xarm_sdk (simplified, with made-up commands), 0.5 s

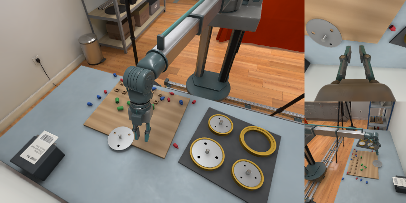R 1107 -105 80, 25 5 -97, -19 98 0, 24. Base. Camera 1369 97 633, -58 -32 -75, -41 91 -7
arm.set_servo_cartesian([1107.4, -105.1, 80.1, 179.9, 15.0, -169.3])
arm.set_gripper_position(209)
base.move(0.0, 0.0, 0.0)

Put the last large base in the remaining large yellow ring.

arm.set_servo_cartesian([1115.8, -200.3, 64.3, 179.9, 15.0, -169.9])
base.move(0.0, 0.2, 0.0)
